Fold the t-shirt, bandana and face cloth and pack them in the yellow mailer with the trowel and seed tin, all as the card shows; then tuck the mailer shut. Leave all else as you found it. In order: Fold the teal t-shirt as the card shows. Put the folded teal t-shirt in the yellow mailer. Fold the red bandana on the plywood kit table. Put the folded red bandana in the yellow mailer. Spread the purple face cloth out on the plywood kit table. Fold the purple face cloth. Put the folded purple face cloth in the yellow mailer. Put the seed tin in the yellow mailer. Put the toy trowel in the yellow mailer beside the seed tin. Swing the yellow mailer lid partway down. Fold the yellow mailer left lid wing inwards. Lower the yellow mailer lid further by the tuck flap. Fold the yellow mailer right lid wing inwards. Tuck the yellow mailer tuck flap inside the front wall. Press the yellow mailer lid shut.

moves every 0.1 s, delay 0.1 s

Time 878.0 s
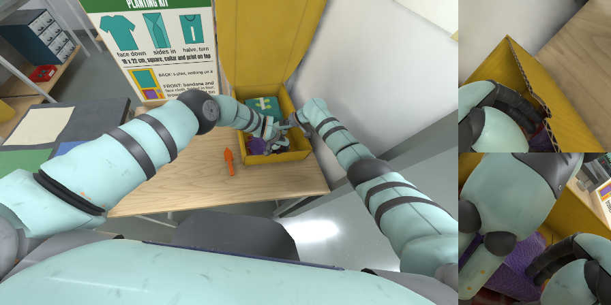C559 R552647361500600500402500520031t513518605i518561606m503561606e585589288 L553648343499600500402499481031t513482604i518438605m503439606e482557310 E507555

R498490499 L498490499e498494502
R497488499 L498488499i500502500e498492503
R497487499 L498487499e497491503
R496487499 L498487498e497491503
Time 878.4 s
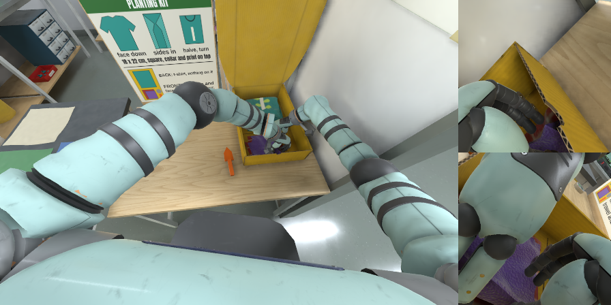C559 R552644361500600500402500520031t513518605i518561606m503561606e587589288 L553644343500600500402500481031t513482604i518439605m503439606e482553312 E507555

R495487499 L498487498e497491503
R495488499 L497487499
R496489499 L497489499
R497490499 L498491499
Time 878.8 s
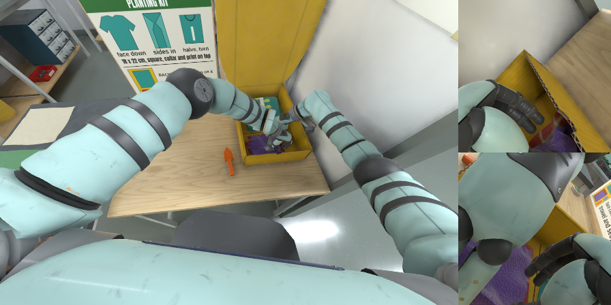C559 R550639361500600500402500520031t513518605i518561606m503561606e588588288 L552639342500600500402500481030t513482604i518439605m503439606e480548313 E507555

R497494499 L498494499
R498497499
hold
hold
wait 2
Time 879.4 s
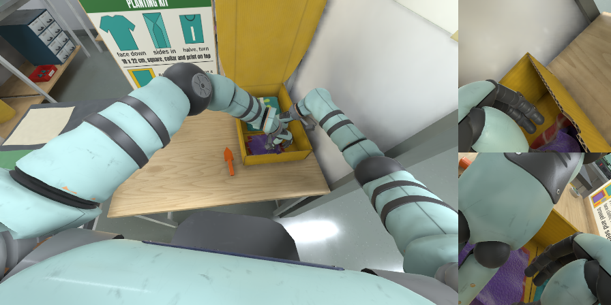C559 R549637361500600500402500520031t513518605i518561606m503561606e589587288 L552637342500600500402500481030t513482604i518439605m503439606e480545313 E507555

Re492504500
R499498499e485511499
Re481513498
Re478513499
